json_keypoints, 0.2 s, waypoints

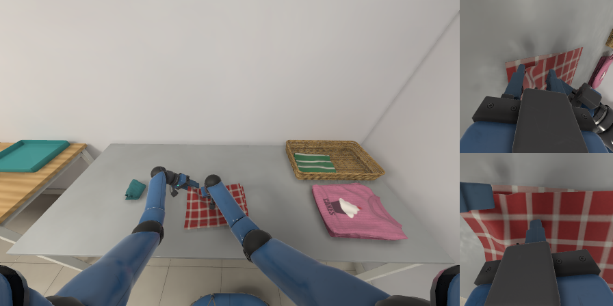R 609 121 818, 29 19 -94, 34 -94 -9, 0. L 652 211 844, 18 -64 -75, -4 -76 64, 44. Base. Head 0 42. Camera 112 0 1601, 74 0 -67, 0 -100 0
{"right": {"points": [575.2, 97.8, 930.6, 606.0, 130.4, 818.8, 612.9, 111.7, 817.0]}, "left": {"points": [630.9, 288.0, 933.6, 650.7, 186.6, 864.7, 653.2, 235.7, 823.2]}, "base": [0.0, 0.0, 0.000], "head": [0.000, 0.734]}

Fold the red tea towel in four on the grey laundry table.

{"right": {"points": [575.6, 97.5, 924.4, 605.9, 130.1, 812.5, 612.8, 111.4, 810.7]}, "left": {"points": [633.3, 290.0, 933.4, 653.0, 188.6, 864.3, 655.3, 237.8, 822.8]}, "base": [0.0, -0.1, 0.000], "head": [0.000, 0.736]}
